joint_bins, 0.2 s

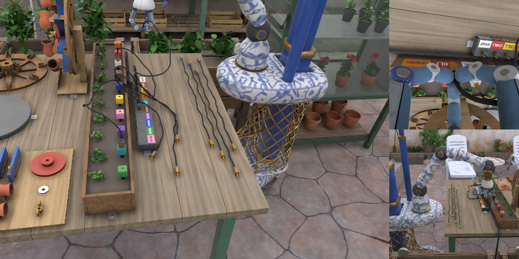R joints 6 26 -8 82 13 71 -84, 564 -68 203, 6 14 -99, 39 91 15, 4, tips 0 -10 131, 10 4 132, -9 5 133. Torso joints 492. Base. Camera 699 1331 805, -22 -74 -63, -97 21 9

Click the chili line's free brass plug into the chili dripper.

125 166 123 68 120 151 151 0 128 128 128 128 128 128 128 128 128 128 128 128 128
